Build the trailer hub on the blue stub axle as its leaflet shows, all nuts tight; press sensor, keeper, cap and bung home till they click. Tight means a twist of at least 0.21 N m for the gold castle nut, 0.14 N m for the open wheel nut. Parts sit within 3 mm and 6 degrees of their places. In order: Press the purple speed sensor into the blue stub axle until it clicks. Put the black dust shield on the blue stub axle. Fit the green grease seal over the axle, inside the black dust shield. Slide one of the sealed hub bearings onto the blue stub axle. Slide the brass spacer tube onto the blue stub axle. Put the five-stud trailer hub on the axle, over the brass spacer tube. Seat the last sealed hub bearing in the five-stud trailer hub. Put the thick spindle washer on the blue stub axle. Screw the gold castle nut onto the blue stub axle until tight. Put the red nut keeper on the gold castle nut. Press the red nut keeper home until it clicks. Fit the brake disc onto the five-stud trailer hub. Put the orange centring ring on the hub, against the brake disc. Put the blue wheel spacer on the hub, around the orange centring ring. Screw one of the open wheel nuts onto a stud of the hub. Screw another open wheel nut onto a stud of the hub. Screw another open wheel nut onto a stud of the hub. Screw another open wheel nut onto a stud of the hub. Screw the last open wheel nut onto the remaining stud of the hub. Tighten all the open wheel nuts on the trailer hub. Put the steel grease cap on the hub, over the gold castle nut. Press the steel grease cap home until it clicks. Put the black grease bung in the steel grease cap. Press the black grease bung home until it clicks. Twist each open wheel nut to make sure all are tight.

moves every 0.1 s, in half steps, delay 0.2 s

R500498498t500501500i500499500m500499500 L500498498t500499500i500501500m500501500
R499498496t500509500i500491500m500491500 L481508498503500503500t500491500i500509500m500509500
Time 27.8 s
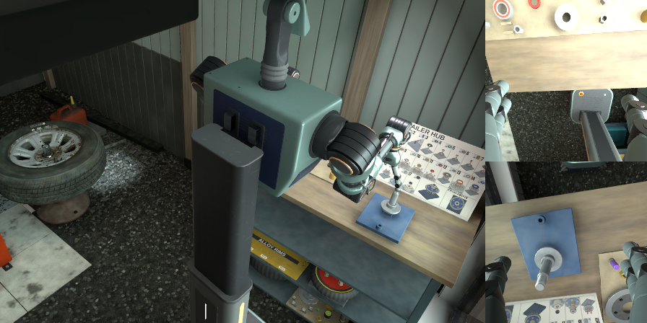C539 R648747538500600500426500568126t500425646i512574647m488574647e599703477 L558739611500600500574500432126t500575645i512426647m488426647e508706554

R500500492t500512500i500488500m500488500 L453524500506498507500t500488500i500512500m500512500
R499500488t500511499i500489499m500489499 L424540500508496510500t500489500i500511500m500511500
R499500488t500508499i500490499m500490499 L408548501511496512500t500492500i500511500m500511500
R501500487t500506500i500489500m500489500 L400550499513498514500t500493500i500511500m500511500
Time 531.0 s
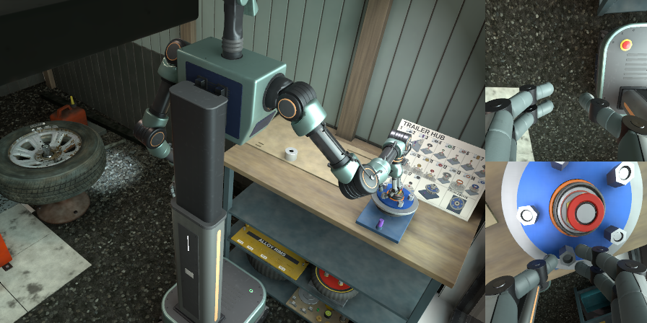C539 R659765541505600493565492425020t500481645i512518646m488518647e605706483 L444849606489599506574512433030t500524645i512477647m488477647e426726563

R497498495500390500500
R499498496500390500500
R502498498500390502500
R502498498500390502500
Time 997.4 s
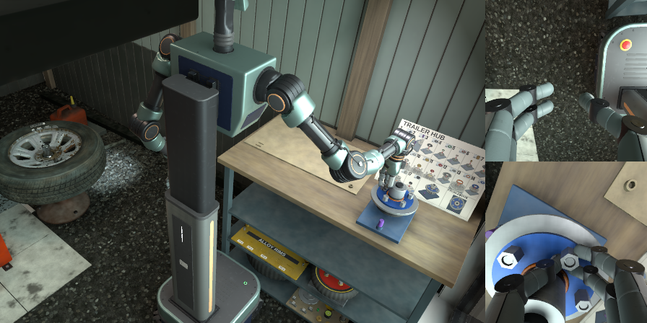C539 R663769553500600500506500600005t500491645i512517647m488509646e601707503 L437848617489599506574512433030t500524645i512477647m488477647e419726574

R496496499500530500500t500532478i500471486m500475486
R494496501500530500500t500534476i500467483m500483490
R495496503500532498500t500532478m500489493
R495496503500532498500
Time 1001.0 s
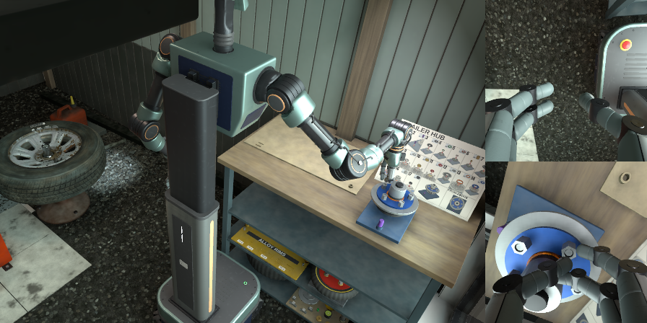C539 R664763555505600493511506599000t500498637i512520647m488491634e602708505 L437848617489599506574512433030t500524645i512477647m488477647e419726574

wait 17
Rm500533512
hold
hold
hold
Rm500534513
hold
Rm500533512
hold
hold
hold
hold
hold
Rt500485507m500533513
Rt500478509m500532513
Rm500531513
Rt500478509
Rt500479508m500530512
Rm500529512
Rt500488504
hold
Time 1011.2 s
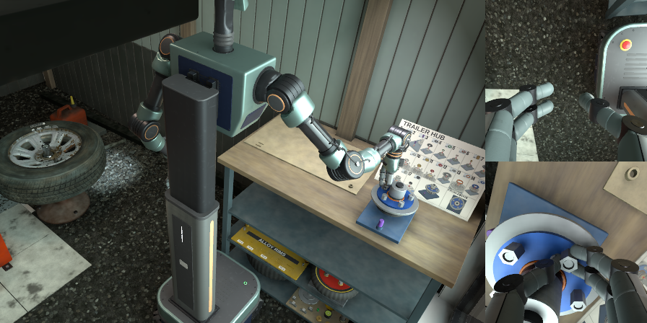C539 R664769555505600494511505599005t500490645i512513647m488511647e600710507 L437848617489599506574512433030t500524645i512477647m488477647e419726574

R498498498498532498500
R499500496498532500500
R501510496496532501500t500528480i500483489m500465480
R494516510499532504500t500519487i500499500m500467481
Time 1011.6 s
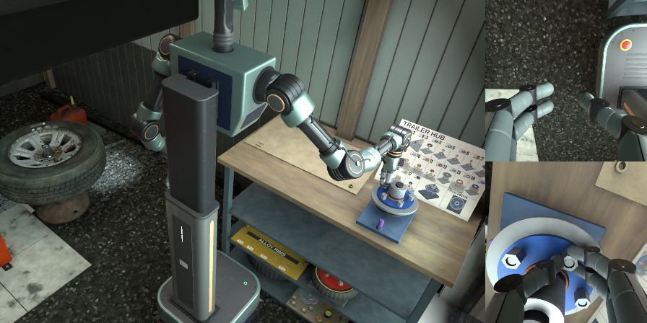C539 R664768555504600495527504596000t500494643i512500642m488515648e601709507 L437848617490599506574512433030t500524645i512477647m488477647e419725574

R495510515498532502500t500514491m500481488
R495510515498526502500m500482489
R495512513500516502500t500513491
R502504508t500484511i500516510m500512508
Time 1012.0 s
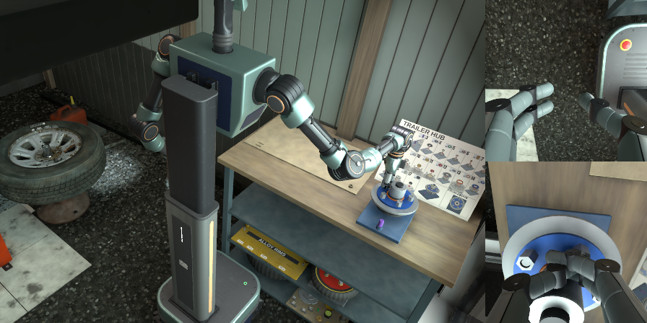C539 R664768552503600492548506587000t500507636i512487635m488501643e601709508 L437848616490599507574512433030t500524645i512477647m488477647e419726574

Rt500487511i500513510m500508508
Rt500484511i500515509m500511508
R498496498t500485509i500513507
hold
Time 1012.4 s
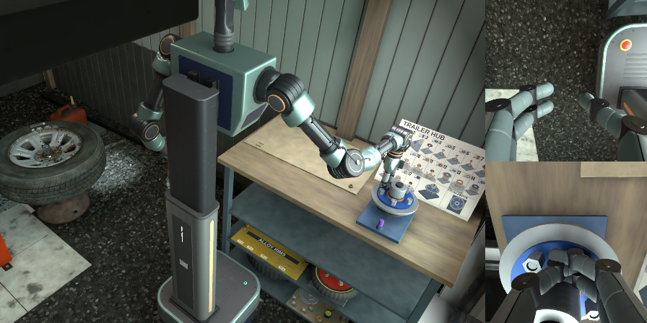C539 R664769555501600492554506584000t500510636i512491639m488494641e601710510 L437848617489599506574512433030t500524645i512477647m488477647e419726574

Ri500513506m500509504
R498498500
R498496498t500486507m500510505
R498486498t500483507i500515507m500513505
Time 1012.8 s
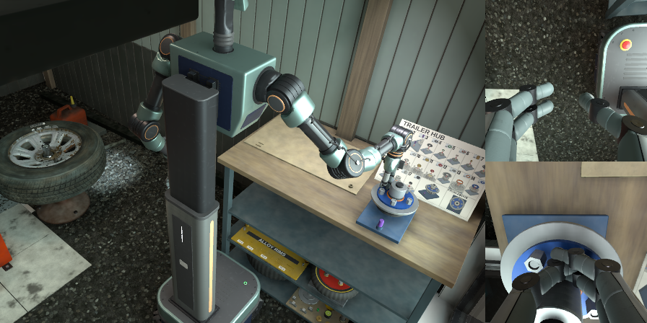C539 R664769554501600492554506584000t500510637i512492641m488495643e601710510 L437848617489599506574512433030t500524645i512477647m488477647e419725574

R498474498t500478507i500521507m500518505
R498466498t500473508i500524506m500521504
R498468498t500474508i500524507
R498480500t500477507i500522507m500521506
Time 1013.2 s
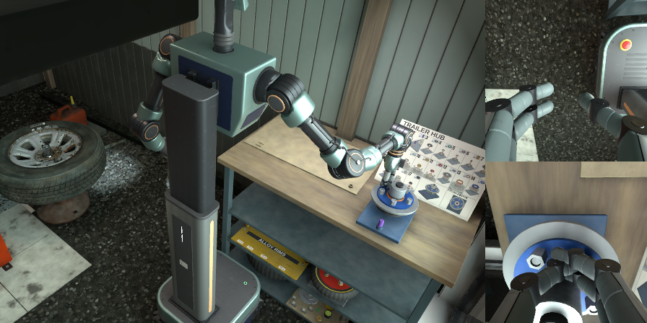C539 R664767554502600492554506584000t500509636i512492641m488496643e601709509 L437848617489599506574512433030t500524645i512477647m488477647e419725574

Rt500477508
Rt500478508
Rt500478508i500521507m500522508
Rt500478508
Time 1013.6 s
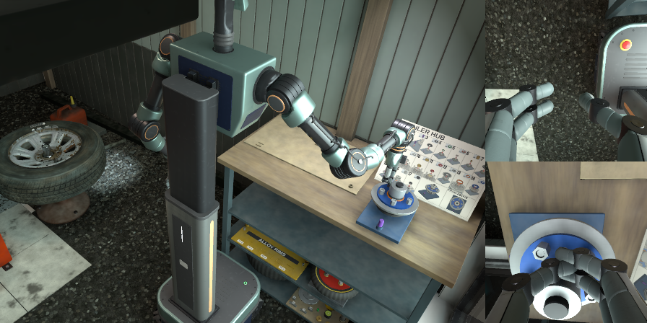C539 R664763554501600492554506584000t500504635i512496640m488497640e602708508 L437848617489599506574512433030t500524645i512477647m488477647e419726574

Rt500478508i500522508m500523509
Rt500477508
R498496500i500523509m500524509
Rt500477508
R498498500
Rt500477508
Rt500477508i500524510
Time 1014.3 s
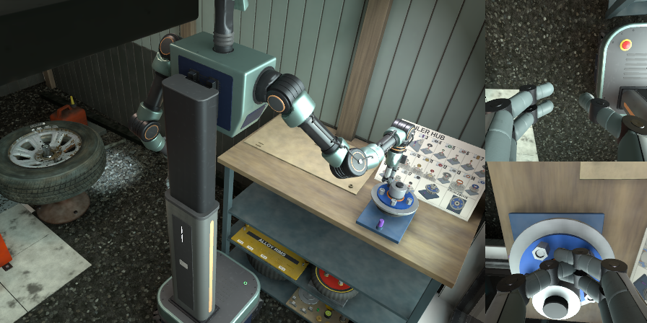C539 R664763555501600492554506584000t500502634i512495639m488495639e602708508 L437848617489599506574512433030t500524645i512477647m488477647e419725574

Rt500477508i500525510
Rt500477508
Rt500477508
Rt500477508m500526510
hold
hold
hold
Ri500526510
hold
Rt500477509
hold
hold
hold
hold
hold
hold
hold
hold
Rm500527510
Ri500527510
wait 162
Rt500486507i500526509m500526509
Rt500494500i500525509m500525509
Rt500495500i500524509m500524509
Rt500495500i500523509m500523509
Rt500495501i500522509m500522509
Rt500495502
Rm500521509
Rt500496501
Rt500496501i500520508m500520508
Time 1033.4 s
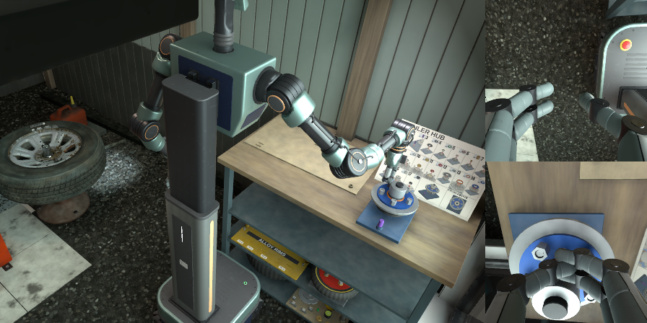C539 R664763555501600492554506584000t500503633i512496638m488497639e602708508 L437848617489599506574512433030t500524645i512477647m488477647e419726574

Rt500497501
Rt500497501i500519508m500519508
Rt500498501
R496494499t500490507i500517508m500516508
R496476499t500473511i500525508m500525508
R498458498t500465510i500529508m500529508
R502452498500498500500t500458510i500537508m500537508
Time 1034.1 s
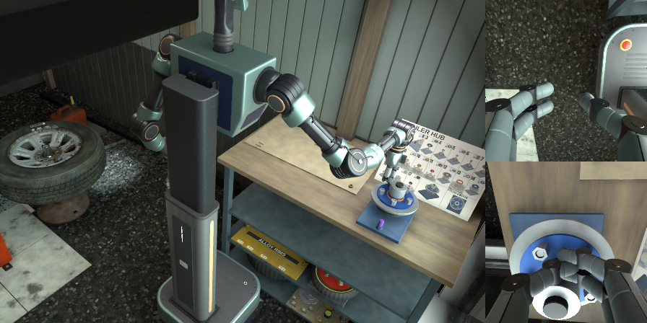C539 R664762555501600492554506584000t500506635i512498639m488499640e602708508 L437848617489599506574512433030t500524645i512477647m488477647e419726574

R503456493500494500500t500453511i500546509m500546509
R506470490500474502500t500468504i500532503m500532503
R506486489503454503500t500486500
R509496486503442503500t500494500
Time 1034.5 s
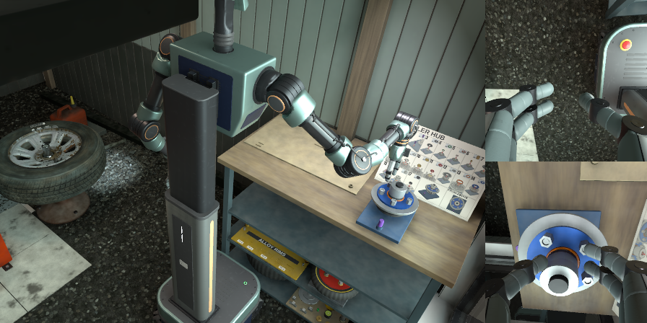C539 R665753554502600492551506586053t500465645i512535648m488535648e605704506 L437848617489599506574512433030t500524645i512477647m488477647e419726574

R511498483503438503500
R514496481505434503500m500500499
R514498481504436501500i500500499
R514498481502434502500t500501500i500499499
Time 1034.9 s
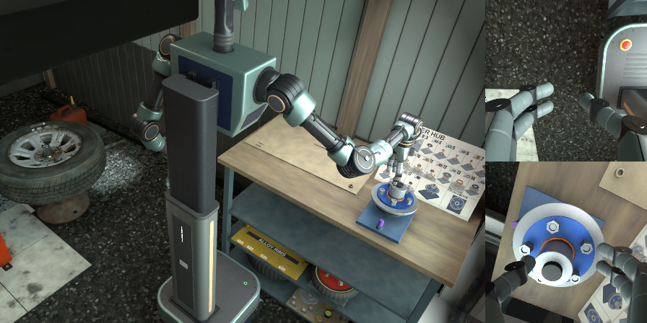C539 R667753551502600495511505599072t500455645i512544647m488544647e606702503 L437848617489599506574512433030t500524645i512477647m488477647e419726574

R512498481503434503500
R514496481503434503500
R512496481503436503500
R511498485502446502500
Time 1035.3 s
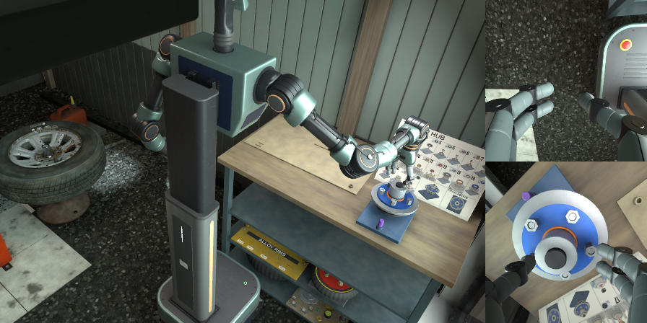C539 R671753547501600498464502593071t500455645i512543646m488543646e607699500 L437848617489599506574512433030t500524645i512477647m488477647e419726574

R508496488502458502500
R503498493502476500500
R500498498500492500500
R496498499500498500500
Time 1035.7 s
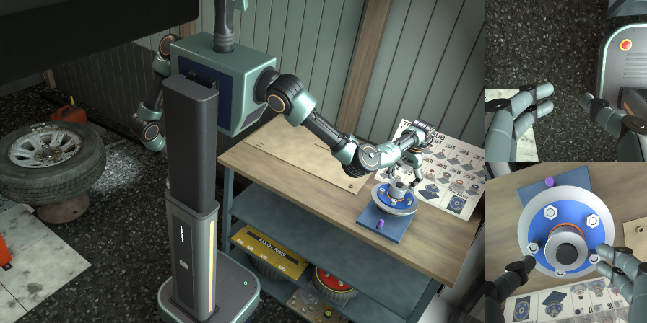C539 R673753544500600500433500575070t500455645i512543646m488543646e608696499 L437848617489599506574512433030t500524645i512477647m488477647e419726574

hold
hold
R498512500
R498528500
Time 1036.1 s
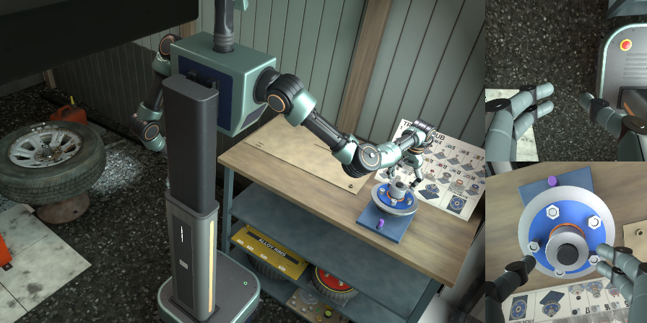C539 R673753544500600500432500573070t500455645i512543646m488543646e608696498 L437848617489599506574512433030t500524645i512477647m488477647e419725574

R498534500
R498530500
R496516501
hold
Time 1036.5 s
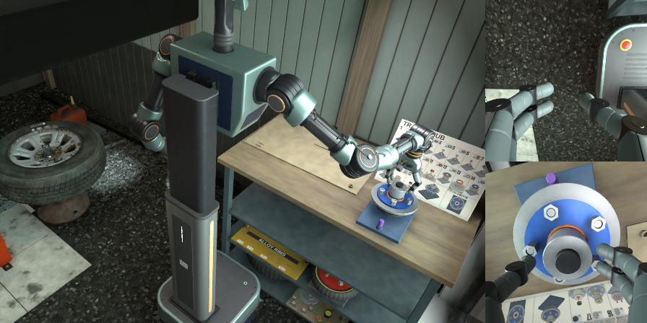C539 R673759544500600500432500573070t500455645i512543646m488543646e607698500 L437848617489599506574512433030t500524645i512477647m488477647e419726574

hold
R498498498
R498498498
Rt500509500i500491500m500491500
Rt500512500i500488500m500488500
Rt500512500i500488500m500488500
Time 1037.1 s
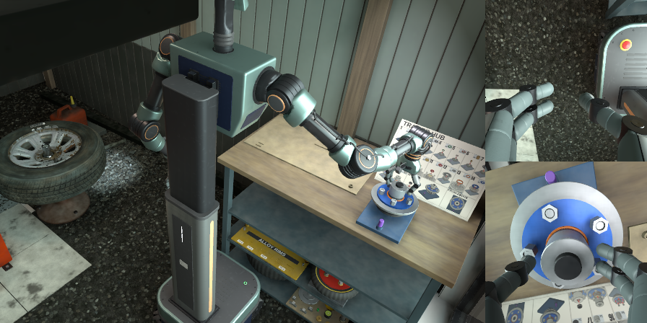C539 R673760544500600500432500573070t500455645i512543646m488543646e606700500 L437848617489599506574512433030t500524645i512477647m488477647e419726574

Rt500504500i500497500m500499500
Rt500505499i500497499m500496499
Rt500512497i500492498m500491498
Rt500516496i500488498m500487498
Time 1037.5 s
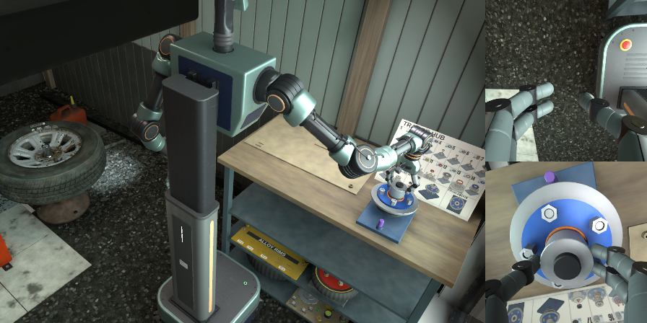C539 R673760544500600500432500573055t500464646i512536646m488536647e606700500 L437848617489599506574512433030t500524645i512477647m488477647e419726574

hold
Rt500517497i500486498m500485498
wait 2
R498496500500518500500
R498496500500538500500
R498496498500556500500
R498496498500564500500
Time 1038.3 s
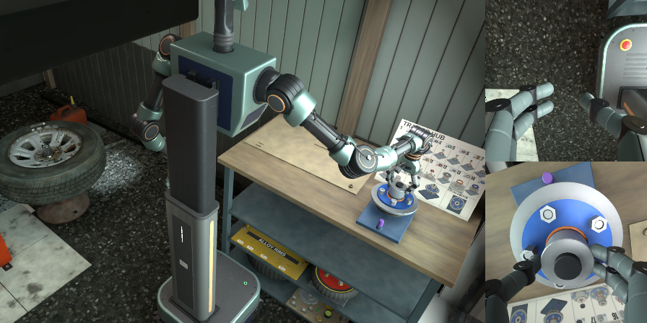C539 R673760544500600500438500579053t500465646i512535646m488536647e607700500 L437848617489599506574512433030t500524645i512477647m488477647e419726574

R498496498500568500500
R498496500500566500500
R498496500500556498500
R498496498500542498500
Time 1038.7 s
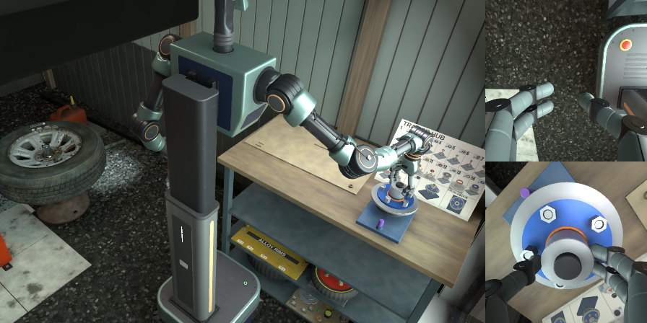C539 R673760544500600500479499598053t500465646i512535646m488536647e606699500 L437848617489599506574512433030t500524645i512477647m488477647e419726574

R498496498500524500500
hold
R498496498500504500500
hold
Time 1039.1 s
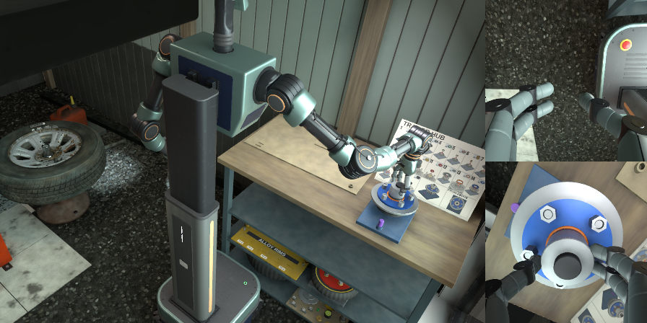C539 R673760544500600500504500600053t500465646i512535646m488536647e606699500 L437848617489599506574512433030t500524645i512477647m488477647e419726574

hold
Rt500513497i500490498m500489498
Rt500504500i500496500m500496500
Rt500499500i500501500m500501500
Rt500498500i500502500m500502500
Rt500497500i500503500m500503500
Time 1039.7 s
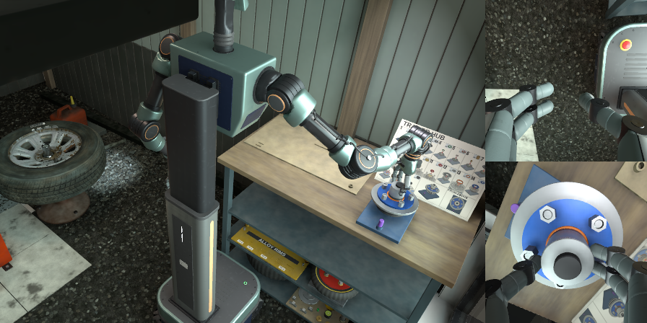C539 R673760544500600500504500600055t500464646i512536647m488537647e606699500 L437848617489599506574512433030t500524645i512477647m488477647e419725574

Rt500496500i500504500m500504500
R498498500t500495500i500505500m500504500
Ri500503500m500502500
Ri500501500
hold
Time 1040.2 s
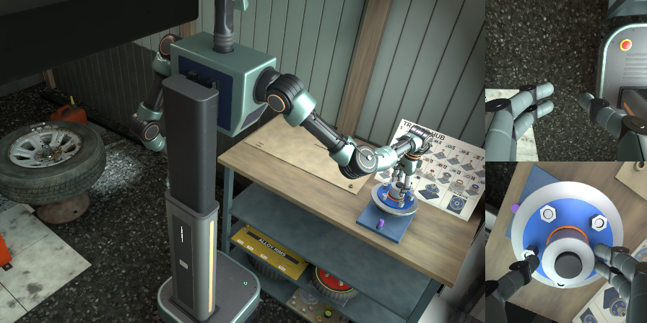C539 R673760544500600500505500600065t500459646i512541647m488541647e606699500 L437848617489599506574512433030t500524645i512477647m488477647e419725574

R498494500
R498482498
R498466498
R496460499
R496464501
R498478500
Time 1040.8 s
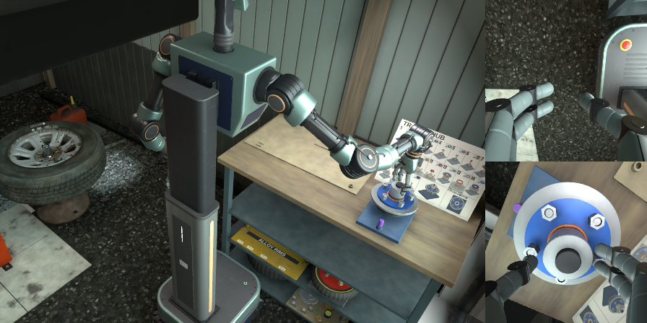C539 R673757544500600500505500600067t500458646i512541647m488541647e607698499 L437848617489599506574512433030t500524645i512477647m488477647e419726574

hold
hold
hold
R501498504500482500500t500508500i500492500m500492500
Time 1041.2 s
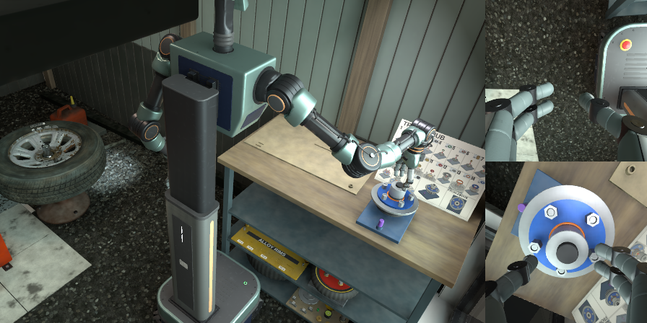C539 R673752544500600500505500600067t500458646i512541647m488541647e608696498 L437848617489599506574512433030t500524645i512477647m488477647e419726574

R504498509500462500500t500512500i500488500m500488500
R507498515500446500500t500512500i500488500m500488500
R510498518500438500500t500512500i500488500m500487500
R511498520500434498500t500503499i500499499m500498499
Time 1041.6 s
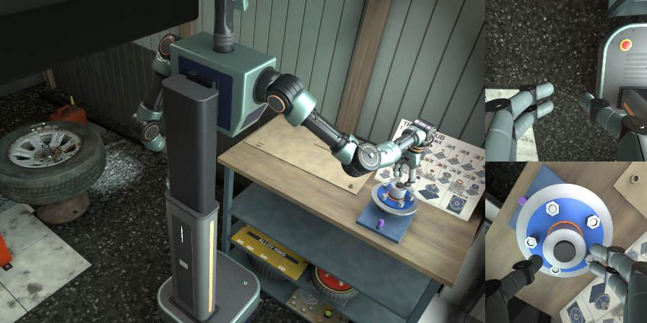C539 R674753545500600500487500599050t500466646i512533647m488533647e608697500 L437848617489599506574512433030t500524645i512477647m488477647e419726574

R509498521500434498500t500512497i500491498m500491498
R508498519500434500500t500504500i500496500m500496500
R510496518500436500500t500504501
R510498518500436498500t500500501i500497501m500497501
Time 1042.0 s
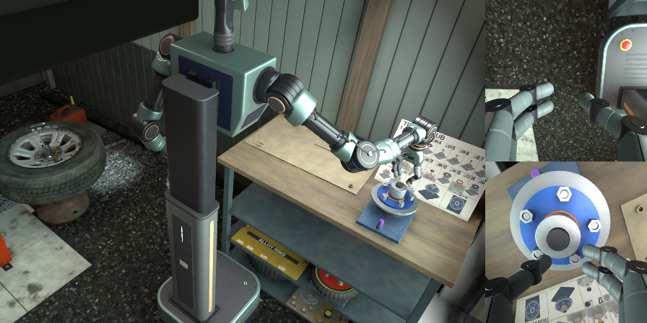C539 R677753549500600500443500582030t500477644i512525646m488524646e609699506 L437848617489599506574512433030t500524645i512477647m488477647e419725574

R510498518500434498500t500514495i500490497m500489497
R510498518500434500500t500501500i500498500m500498500
R510496518500436500500t500497501
R507498515500446498500
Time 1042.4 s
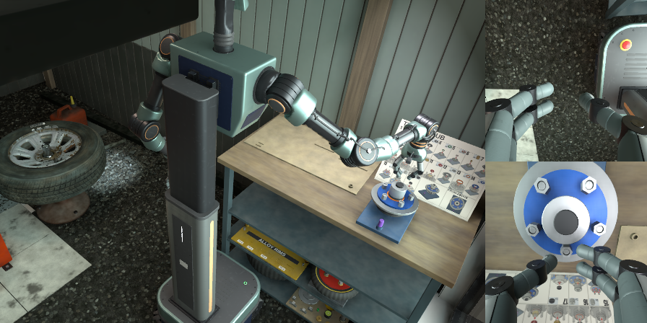C539 R679753553500600500412500547016t500484643i512518645m488517646e610699513 L437848617489599506574512433030t500524645i512477647m488477647e419726574

R504498511500460498500t500497501
R501498506500476500500m500501500
hold
hold
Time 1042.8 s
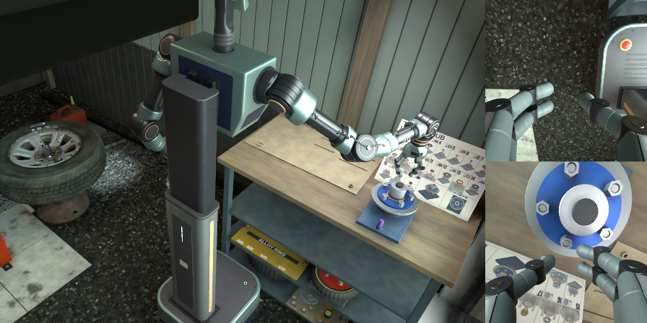C539 R681753557500600500401500513024t500479646i512520646m488520647e611699519 L437848617489599506574512433030t500524645i512477647m488477647e419726574

hold
R498518498
R498540498
R496556501
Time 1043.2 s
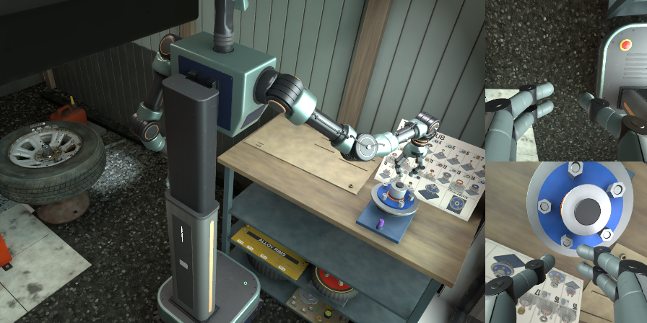C539 R682753556500600500401500512025t500478646i512520646m488520647e611699520 L437848617489599506574512433030t500524645i512477647m488477647e419725574

R498560500
R498554500
R498538500
R498520498
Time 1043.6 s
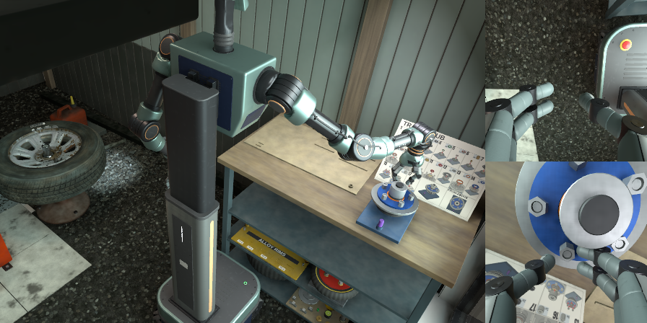C539 R682765556499600500401499512025t500478646i512520646m488520647e610701523 L437848617489599506574512433030t500524645i512477647m488477647e419726574

hold
hold
hold
hold
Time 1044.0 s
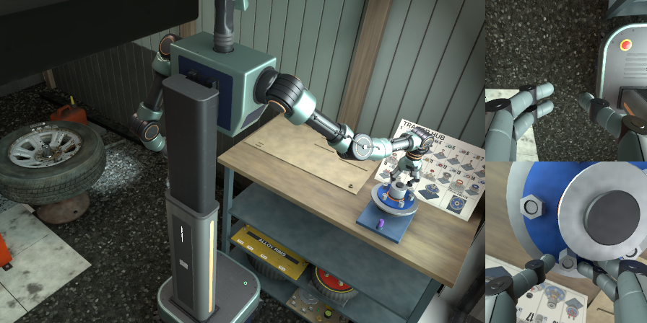C539 R682770556500600500401500512025t500478646i512520646m488520647e609702525 L437848617489599506574512433030t500524645i512477647m488477647e419725574

hold
R498496500t500505500i500494500m500495500
R498496502i500490500
Rt500505500i500495500m500495500
Rt500505500i500501500m500495500
Rt500505500i500501499m500495500
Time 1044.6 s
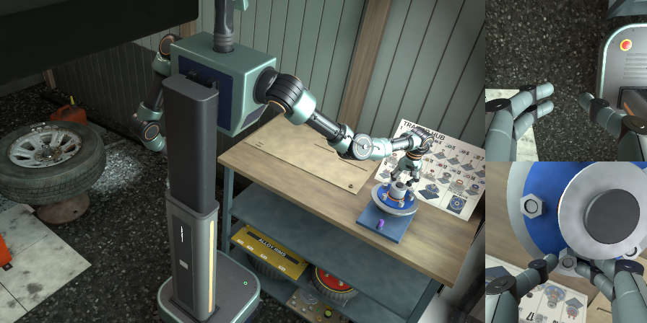C539 R682769557500600500401500512017t500483646i512516647m488516647e609701525 L437848617489599506574512433030t500524645i512477647m488477647e419725574

Rt500506497i500492497m500496498
Rt500514493i500483494m500490495
R496498499500502500500t500517491i500480493m500487494
R496496499500514498500t500520489i500478491m500487494
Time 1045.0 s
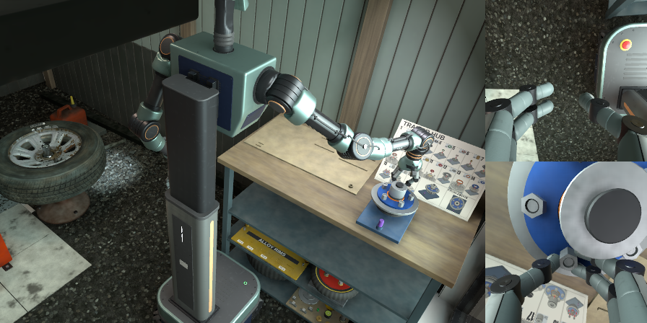C539 R682769557500600500401500512011t500486645i512517647m488512646e609701525 L437848617489599506574512433030t500524645i512477647m488477647e419725574

R498496498500526498500t500523487i500476490m500486494
R498496498500532500500t500524486i500476489m500486493
R500496500500534500500t500523487i500478490m500486493
R498496500500534500500t500527484i500475488m500483492
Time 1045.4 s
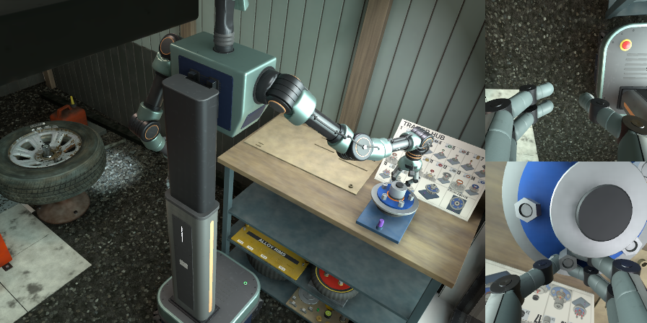C539 R682770557500600500403500524005t500489644i512513646m488508644e609702525 L437848617489599506574512433030t500524645i512477647m488477647e419725574

R498496500500532498500t500528483i500473487m500481491
R498496500500520498500t500531480i500470485m500479489
Rt500532479i500469483m500478488
hold
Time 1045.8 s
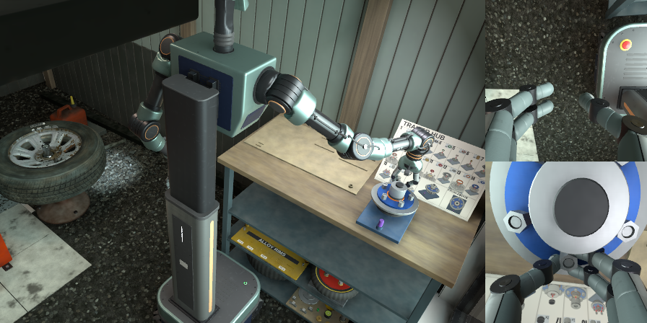C539 R682770556500600500411500546006t500488644i512514646m488508645e610701525 L437848617489599506574512433030t500524645i512477647m488477647e419725574

Ri500470484
Rt500529481i500469483m500480490
Rt500527482i500470484m500481490
R496490499t500514493i500485494m500491496
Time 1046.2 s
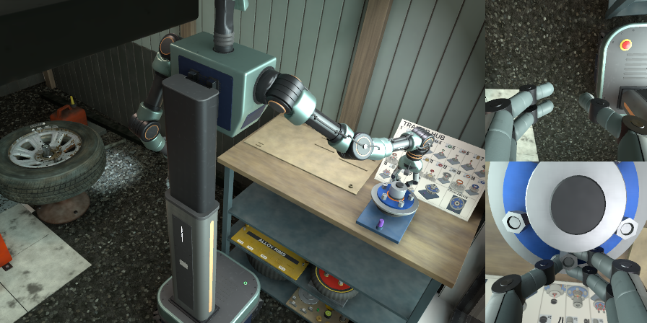C539 R682769557500600500412500547002t500491643i512513647m488507644e610701525 L437848617489599506574512433030t500524645i512477647m488477647e419725574

R496482499t500500499i500500499m500500499
R496472499t500499500i500501500m500501500
R498464500t500499500i500502500m500502500
R496466499t500501499
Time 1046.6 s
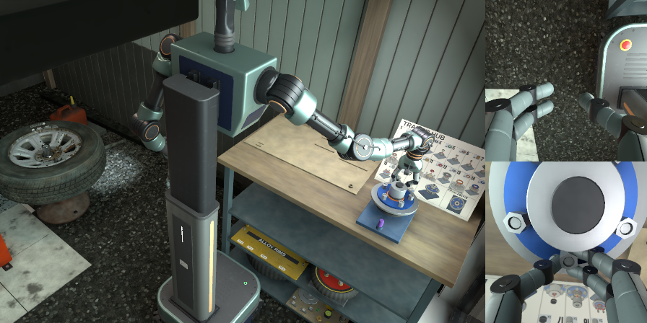C539 R682769556500600500412500547007t500488644i512516647m488508645e609702524 L437848617489599506574512433030t500524645i512477647m488477647e419726574

R496478499t500501499i500498499
R498490498t500498501m500504501
Rt500496502m500505502
Rt500496502m500505502
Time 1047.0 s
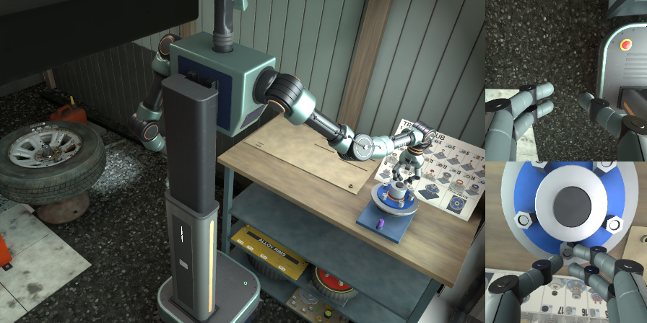C539 R682763557501600500412501547008t500488643i512517647m488509645e610701523 L437848617490599506574512433030t500524645i512477647m488477647e419725574

Rt500497501m500504501
hold
hold
Rt500495500i500504500m500505500
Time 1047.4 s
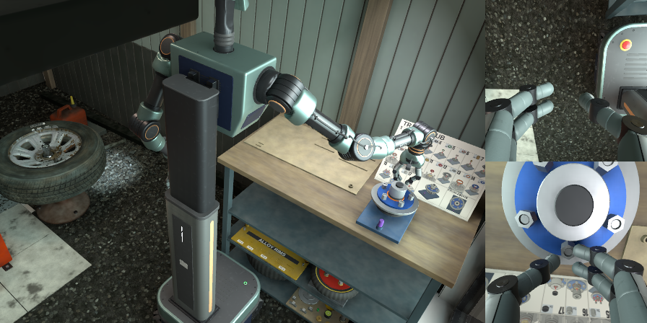C539 R682763557500600500412500547014t500484645i512516647m488515646e610701523 L437848617489599506574512433030t500524645i512477647m488477647e419726574

Rt500495500m500505500
hold
hold
R496498499500498500500
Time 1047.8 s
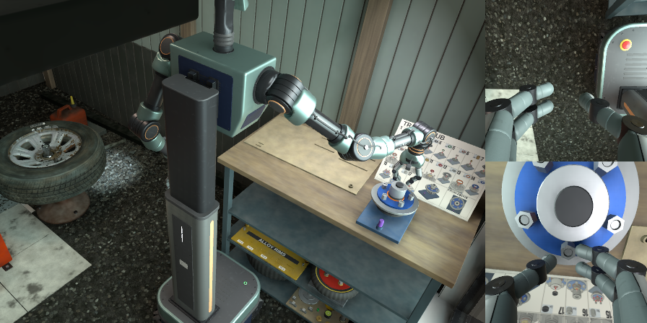C539 R682763556500600500412500547022t500480645i512519647m488519646e610701523 L437848617489599506574512433030t500524645i512477647m488477647e419725574

R496504499500490500500
R496512499502484500500
R496524499
R496532499500496500500
